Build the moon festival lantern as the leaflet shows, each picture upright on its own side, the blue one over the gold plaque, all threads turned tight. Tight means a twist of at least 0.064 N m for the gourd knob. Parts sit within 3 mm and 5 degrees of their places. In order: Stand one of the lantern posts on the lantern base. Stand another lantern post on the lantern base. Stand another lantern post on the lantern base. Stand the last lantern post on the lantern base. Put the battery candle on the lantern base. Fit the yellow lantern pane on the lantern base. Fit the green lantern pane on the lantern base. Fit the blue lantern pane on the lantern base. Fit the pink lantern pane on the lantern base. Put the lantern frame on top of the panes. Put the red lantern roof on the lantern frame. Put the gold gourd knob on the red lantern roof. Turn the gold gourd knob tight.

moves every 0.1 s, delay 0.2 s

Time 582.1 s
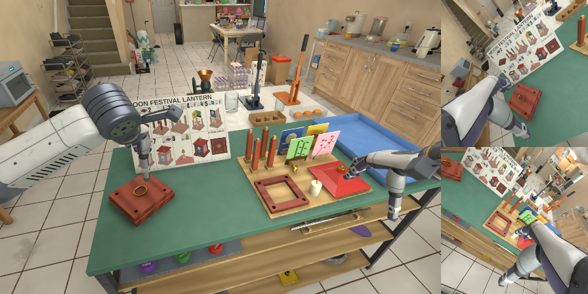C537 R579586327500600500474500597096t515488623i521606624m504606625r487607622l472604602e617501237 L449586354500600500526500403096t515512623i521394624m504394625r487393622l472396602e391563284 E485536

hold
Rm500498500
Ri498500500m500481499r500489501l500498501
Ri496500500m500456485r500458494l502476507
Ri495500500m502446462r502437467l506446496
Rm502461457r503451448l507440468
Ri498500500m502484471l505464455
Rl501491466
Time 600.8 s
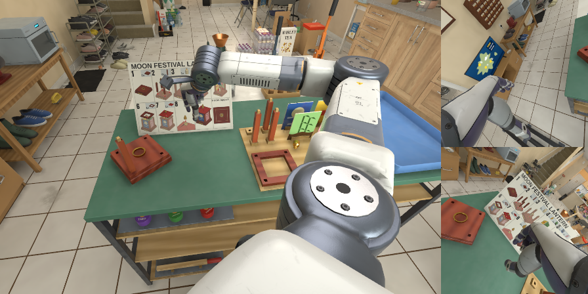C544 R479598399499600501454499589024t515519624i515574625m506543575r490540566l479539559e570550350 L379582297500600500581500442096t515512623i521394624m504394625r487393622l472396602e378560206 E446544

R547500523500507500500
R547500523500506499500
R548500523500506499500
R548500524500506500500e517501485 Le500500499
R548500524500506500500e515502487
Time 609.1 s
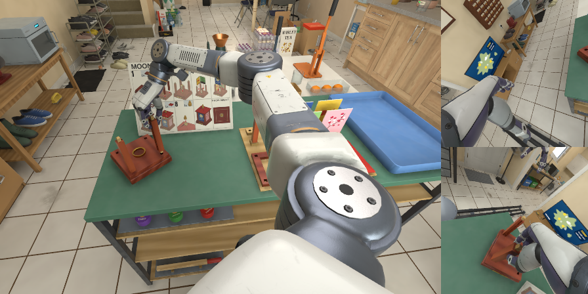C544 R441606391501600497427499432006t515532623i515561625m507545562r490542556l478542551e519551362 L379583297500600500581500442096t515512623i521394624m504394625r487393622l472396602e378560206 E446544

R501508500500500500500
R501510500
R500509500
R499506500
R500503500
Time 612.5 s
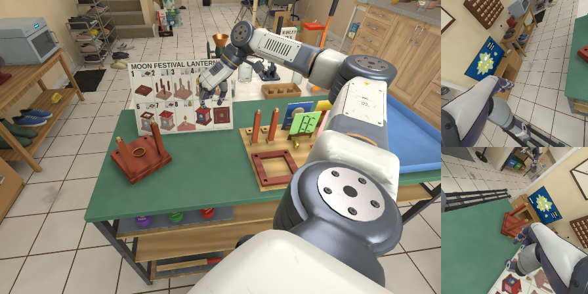C544 R496594403491598516410499457025t515519625i515574625m506543574r490540566l479539560e573550348 L379583297500600500581500442096t515512623i521394624m504394625r487393622l472396602e378560206 E446544

R555501511505508502500
R554501511505509501500e526506477 Le500500499
R554500512505509501500
R553500512506508501500
R552501511506508501500
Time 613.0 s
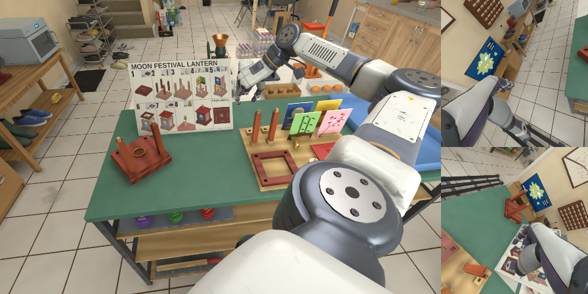C544 R525594410491596527404500472025t515519625i515574625m506543574r490540566l479539560e588552335 L379583297500600500581500442096t515512623i521394624m504394625r487393622l472396602e378561206 E446544

R547503510505508501500
R541506508504507501500
R527510506503504500500
R514511503501502500500
R504509502
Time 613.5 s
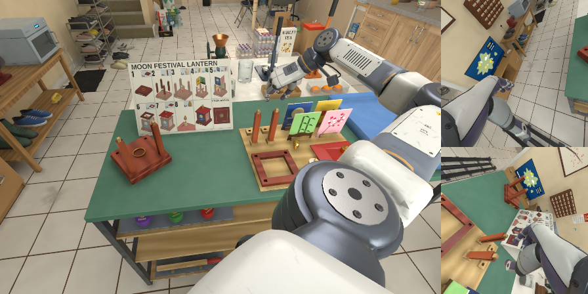C544 R549597415494593536401500484025t515519625i515574625m506543574r490540566l479539560e595554327 L379583297500600500581500442096t515512623i521394624m504394625r487393622l472396602e378561206 E446544

R500506500
R499503500
hold
hold
hold
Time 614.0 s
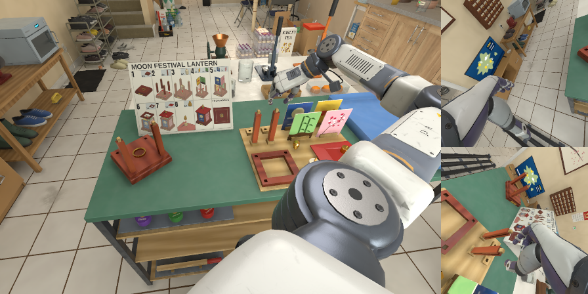C544 R550599415494593536401500484025t515519625i515574625m506543574r490540566l479539560e595554327 L379583297500600500581500442096t515512623i521394624m504394625r487393622l472396602e378561206 E446544

hold
R500503500
R500508500
R500516500501501500500
R500523500
R501525499
R501524500500500499500
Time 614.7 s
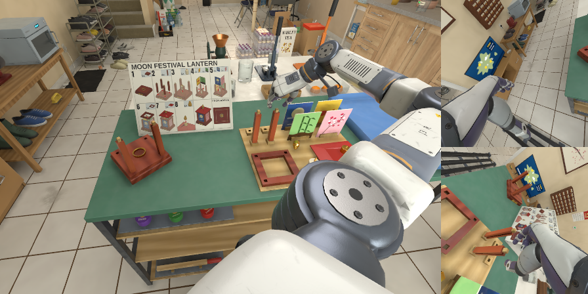C544 R550606415494593537401500485025t515519625i515574625m506543574r490540566l479539560e595555326 L379583297500600500581500442096t515512623i521394624m504394625r487393622l472396602e378561206 E446544

R500519500
R499512500
R500506499
R501505500m500500503
R502505501500500500500t500512500i500489500
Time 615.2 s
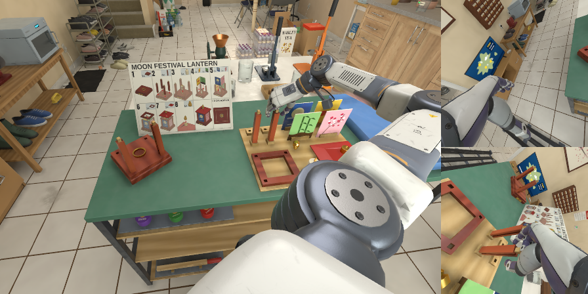C544 R550613415495593538401501485024t515519625i515574625m507543571r490540566l479539560e595556327 L379583297500600500581500442096t515512623i521394624m504394625r487393622l472396602e378561207 E446544

hold
Rt500511500i500489500
Rt500505499i500496499m500501502
Rt501510496i501491497m500501500r500500497l500500498
Rt502517494i503486495m500500497
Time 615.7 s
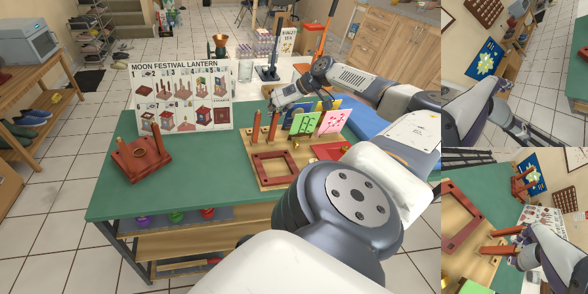C544 R550613415495592538401500485008t515530625i515563625m507543571r490540566l479539560e595556327 L379583297500600500581500442096t515512623i521394624m504394625r487393622l472396602e378561207 E446544

R501502501t502518494i503485495m500500497r500500497l501500497
R501496500t502519494i502485495m500500497r500500497
R500488500m500500497r500500497l501501497
R500477500t501512497i501490497m500500497r500500497
R500475499t500506498i501494498m500500497r500500497l500500498
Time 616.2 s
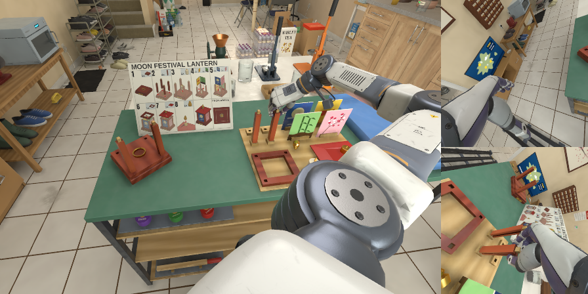C544 R550611415495593538401500485006t515532624i516562625m507544567r490540561l479539556e595555326 L379583297500600500581500442096t515512623i521394624m504394625r487393622l472396602e378561206 E446544

R500481500l500500498
R500489500m500501498r500501497l500500498
Rl500501498
hold
hold
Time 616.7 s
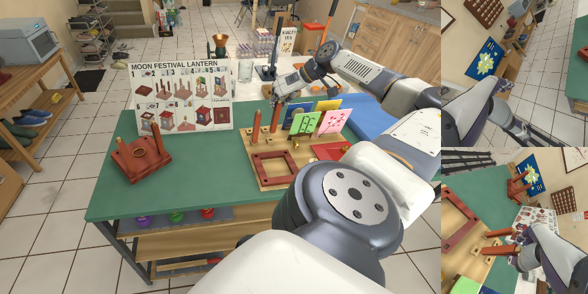C544 R550603415495593538401501485007t515531624i516562625m507545563r490541557l479540552e596554326 L379583297500600500581500442096t515512623i521394624m504394625r487393622l472396602e378561206 E446544

R500500500r499501499l500501499
R500496500
R500489500
R500477500r500502499
R500463500
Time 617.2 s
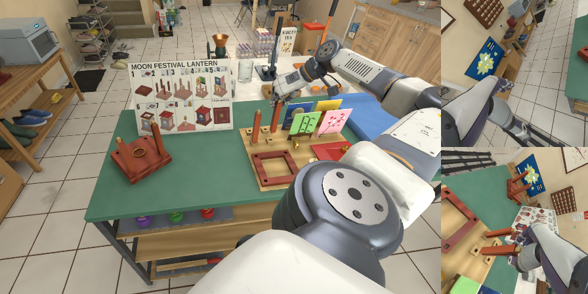C544 R550601415495593538401501485007t515531624i516562625m507545563r490542556l478541551e596554326 L379583297500600500581500442096t515512623i521394624m504394625r487393622l472396602e378561206 E446544

R496453500
R489449498500502500500e496496506
R479450497500504500500t501509498i501492498e495497507
R469455496500506500500t501507498i501494498e493496510
R461463494499507500500
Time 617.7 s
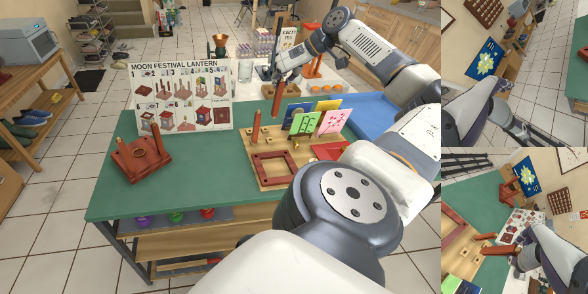C544 R545577414496592538401500488007t515531624i516562625m507545563r490543555l478541551e594551328 L379583297500600500581500442096t515512623i521394624m504394625r487393622l472396602e378561206 E446544

R454470493499508500500
R450480492500509500500
R448491492500510500500
R447497492500510500500
R446500491500510501500
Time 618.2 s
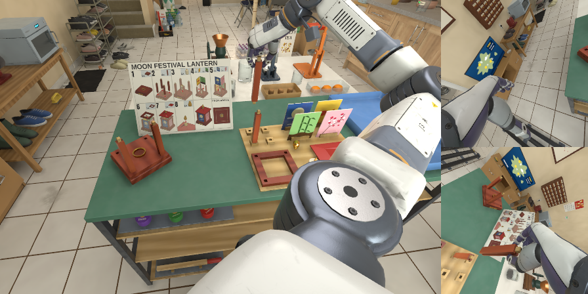C544 R521563411502593537400501504007t515532624i516562624m507545563r490543555l478541551e589549335 L379583297500600500581500442096t515512623i521394624m504394625r487393622l472396602e378561206 E446544

R447500491500509501500
R446500491500509500500
R446500492500510500500
R446500492500510501500
R446500492500510501500
